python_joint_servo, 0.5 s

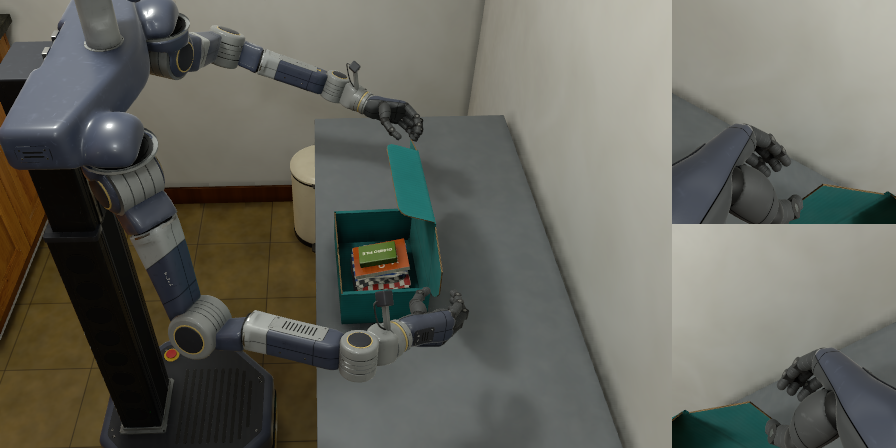R joints 46 35 -30 61 91 -57 2, 634 -263 1038, 26 93 -26, 96 -27 0, 37, tips 15 22 124, 21 73 125, 4 75 125, -13 74 122, -28 76 109. L joints 66 63 -101 65 -9 28 151, 627 262 1038, 31 -92 -25, -95 -32 0, 36, tips 15 -23 124, 21 -73 126, 4 -75 125, -13 -75 122, -27 -77 109. Torso joints 682. Base. Camera 415 -1113 2044, 2 72 -69, 100 -3 0
right.servo_j([0.805, 0.619, -0.532, 1.063, 1.593, -1.002, 0.029])
right.gripper.move(0.037)
right.move_thumb(0.015, 0.022, 0.124)
right.move_index(0.021, 0.073, 0.125)
right.move_middle(0.004, 0.075, 0.125)
right.move_ring(-0.013, 0.074, 0.122)
right.move_little(-0.028, 0.076, 0.109)
left.servo_j([1.156, 1.105, -1.756, 1.143, -0.155, 0.494, 2.637])
left.gripper.move(0.036)
left.move_thumb(0.015, -0.023, 0.124)
left.move_index(0.021, -0.073, 0.126)
left.move_middle(0.004, -0.075, 0.125)
left.move_ring(-0.013, -0.075, 0.122)
left.move_little(-0.027, -0.077, 0.109)
torso.move(0.682)
base.move(0.000, 0.000, 0.000)

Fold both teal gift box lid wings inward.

right.servo_j([0.755, 0.580, -0.549, 1.136, 1.541, -0.922, 0.095])
right.gripper.move(0.030)
right.move_thumb(0.015, 0.024, 0.124)
right.move_index(0.021, 0.069, 0.125)
right.move_middle(0.004, 0.070, 0.125)
right.move_ring(-0.013, 0.070, 0.122)
right.move_little(-0.028, 0.072, 0.109)
left.servo_j([1.133, 1.087, -1.758, 1.231, -0.151, 0.365, 2.631])
left.gripper.move(0.030)
left.move_thumb(0.015, -0.025, 0.124)
left.move_index(0.021, -0.069, 0.126)
left.move_middle(0.004, -0.069, 0.125)
left.move_ring(-0.013, -0.070, 0.122)
left.move_little(-0.028, -0.072, 0.109)
